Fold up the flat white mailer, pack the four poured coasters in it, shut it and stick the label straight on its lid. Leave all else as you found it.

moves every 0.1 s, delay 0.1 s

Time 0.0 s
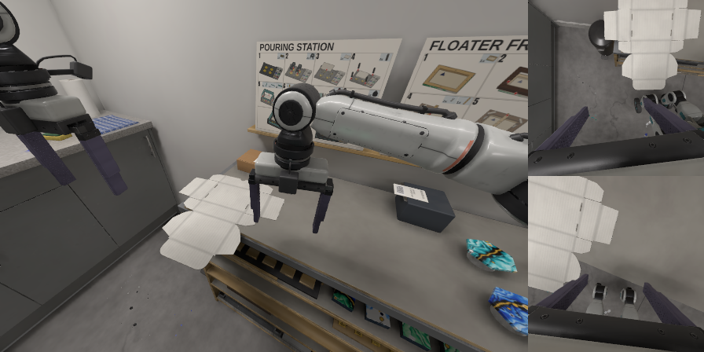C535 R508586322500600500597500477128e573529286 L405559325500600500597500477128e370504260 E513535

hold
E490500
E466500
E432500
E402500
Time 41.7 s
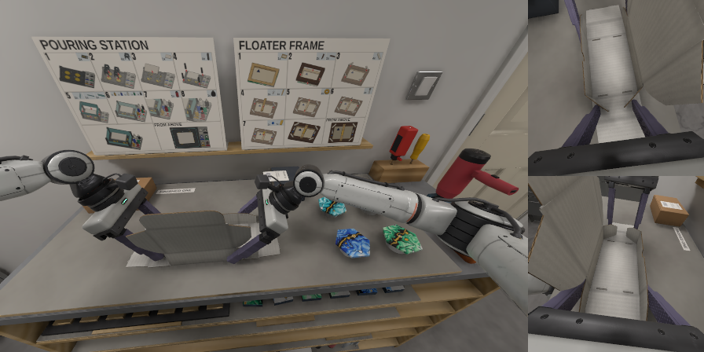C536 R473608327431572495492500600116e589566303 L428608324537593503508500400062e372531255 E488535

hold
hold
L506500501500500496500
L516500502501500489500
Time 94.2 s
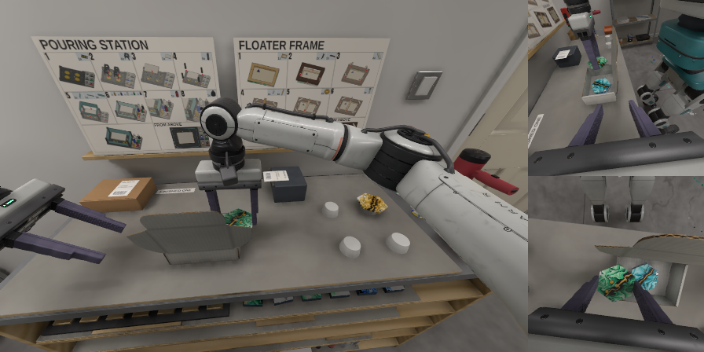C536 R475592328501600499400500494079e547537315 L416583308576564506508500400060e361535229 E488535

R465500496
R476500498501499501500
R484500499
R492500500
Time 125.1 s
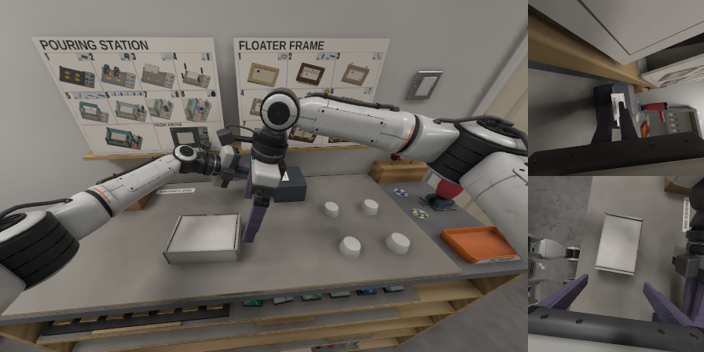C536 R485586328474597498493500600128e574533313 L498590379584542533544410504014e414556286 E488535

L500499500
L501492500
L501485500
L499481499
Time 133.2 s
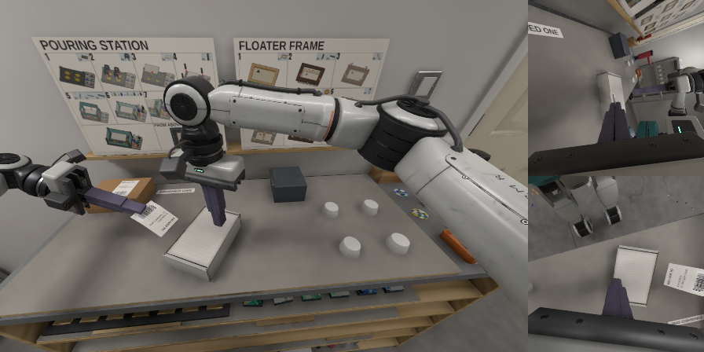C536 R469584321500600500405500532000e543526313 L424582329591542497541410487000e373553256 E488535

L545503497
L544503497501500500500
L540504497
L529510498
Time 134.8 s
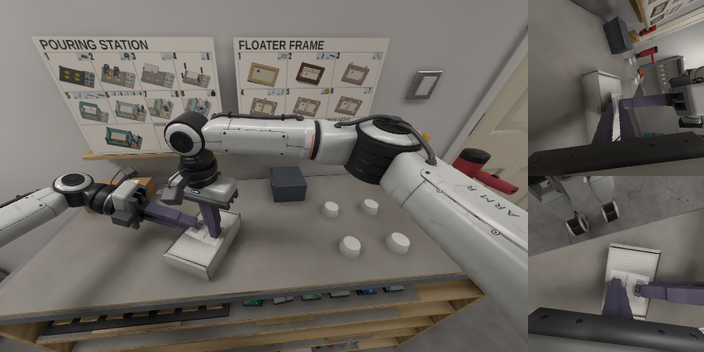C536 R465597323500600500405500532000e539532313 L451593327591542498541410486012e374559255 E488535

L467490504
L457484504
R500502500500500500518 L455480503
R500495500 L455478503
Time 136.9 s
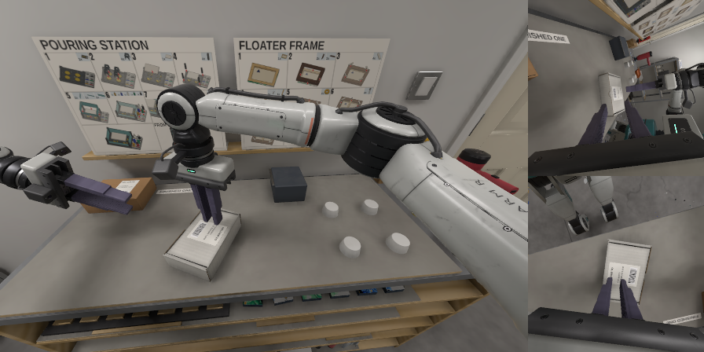C536 R466586326500600501405500532028e537528312 L414577330590543497542410487040e375549260 E488535

R545486499499500500522
R543487499
R536489499
R528492499
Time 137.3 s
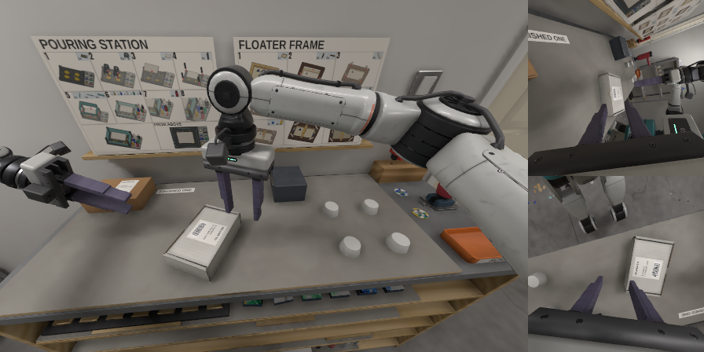C536 R485580325499600501405499532061e557525314 L414577330590543497542410487040e375549260 E488535

R520494499
R513496500
R506498500
R502500500
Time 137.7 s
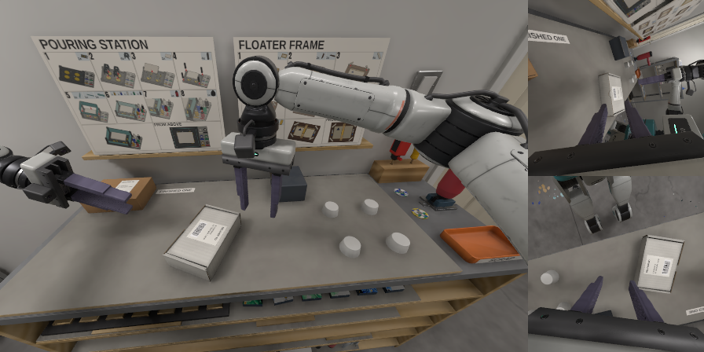C536 R493577325499600500405499532061e565525313 L414577330590543497542410487040e375549260 E488535

hold
hold
hold
hold
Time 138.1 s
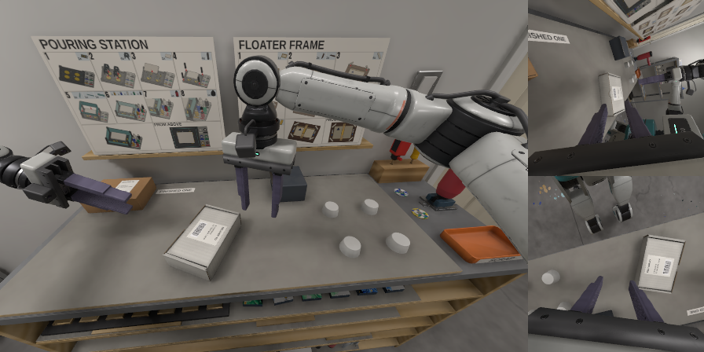C536 R493577325500600500405500532061e566525313 L414577330590543497542410487040e375549260 E488535

hold
hold
hold
hold
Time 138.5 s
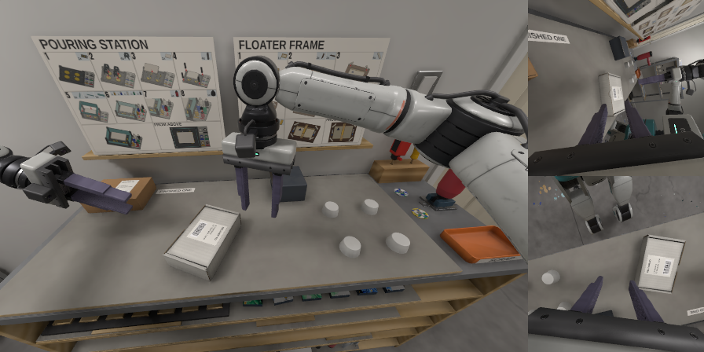C536 R493577325500600500405500532061e566525313 L414577330590543497542410487040e375549260 E488535

done
